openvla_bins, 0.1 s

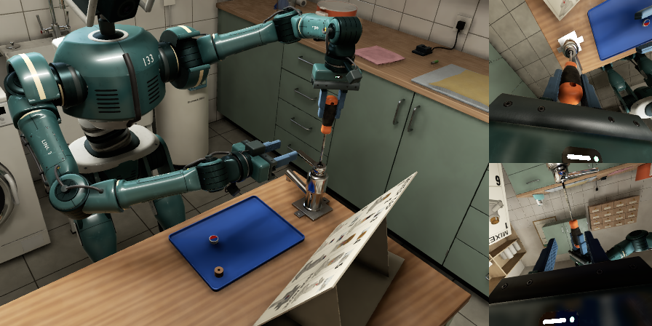R 96 -30 1037, 79 -27 55, -60 -48 64, 50. L 216 -128 1088, -6 83 56, -100 -4 -5, 32. Base. Camera 821, 5 -82 -57

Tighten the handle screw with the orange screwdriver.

128 128 128 128 128 128 115 129 128 128 126 166 153 64 128 128 128
